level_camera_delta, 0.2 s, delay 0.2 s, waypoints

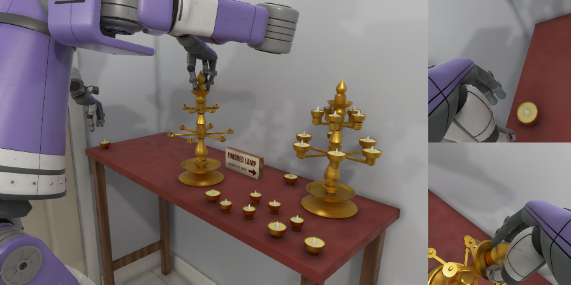R -39 133 1043, 0 100 0, 66 0 75, 28, tips 14 25 125, 24 67 125, 6 69 126, -10 41 59. L -457 332 1334, 1 100 4, -13 4 -99, 46, tips 15 -16 125, 24 -78 125, 6 -77 125, -10 -40 66. Base. Camera 431, 0 29 96, 100 -1 0

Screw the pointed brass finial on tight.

R500500500500446500500t500501499i500500500m500500499r500499506 L500500499499501500500t500500500i500500500m500500500r500500499 B500500500
